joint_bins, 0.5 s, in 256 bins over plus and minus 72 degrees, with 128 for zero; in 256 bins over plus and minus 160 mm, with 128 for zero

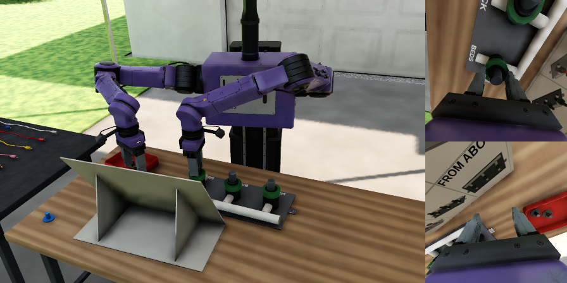R joints 123 73 62 115 -45 -109 -72, 446 -328 131, 0 0 -100, -56 -83 0, 67. L joints 119 -10 68 87 -36 -79 16, 373 -143 90, 0 0 -100, 100 -4 0, 44. Torso joints 726. Base. Camera 1413 179 799, -85 -21 -49, -21 98 -6

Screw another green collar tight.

128 128 128 129 128 128 128 183 134 132 129 130 134 125 132 129 128 128 128 128
